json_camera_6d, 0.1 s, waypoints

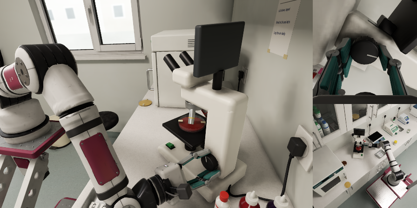R 142 167 472, 87 -25 41, -30 -95 6, 47. Camera 1390, -6 -89 -45
{"arm": {"position": [0.142, 0.167, 0.472], "rotation": [-0.379, 0.177, 0.908, -0.302, -0.952, 0.060], "gripper": 0.047}}

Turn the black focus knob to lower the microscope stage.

{"arm": {"position": [0.142, 0.167, 0.472], "rotation": [-0.294, 0.434, 0.851, -0.388, -0.868, 0.309], "gripper": 0.039}}
